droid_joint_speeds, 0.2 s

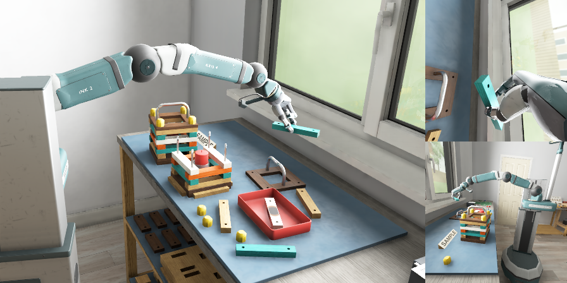R joints 73 65 41 26 -48, 293 -792 209, -33 -44 -83, 80 -59 0, 12, tips 16 28 124, 16 66 125, 7 45 63. Torso joints 663. Base. Camera -1001 -280 714, 91 -17 -38, -18 -98 3

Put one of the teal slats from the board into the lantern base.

[0.00, 0.00, 0.00, 0.00, 0.00, 1.00, 0.000, 0.000, 0.000, 0.000, 0.000, 0.000, 0.000, 0.000, 0.000, 0.000, -0.259, -0.011, 0.46]
